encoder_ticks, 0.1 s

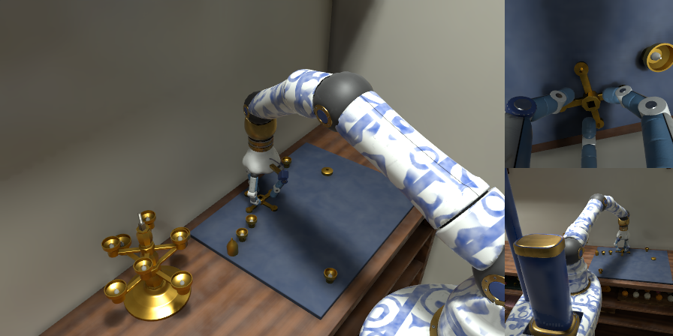R joints 9 64 -14 61 15 56 -68, 639 -174 41, 0 0 -100, 72 69 0, 39, tips 0 -28 147, 24 13 147, -24 14 147. Torso joints 585. Base. Camera 58 525 802, 53 -60 -60, -77 -64 -3
2155,2775,1883,2747,2224,2689,1271,39,0,-28,147,24,13,147,-24,14,147,585,0,0,2048

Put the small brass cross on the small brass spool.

2156,2785,1886,2747,2225,2677,1270,39,0,-28,147,24,13,147,-24,14,146,585,0,0,2048
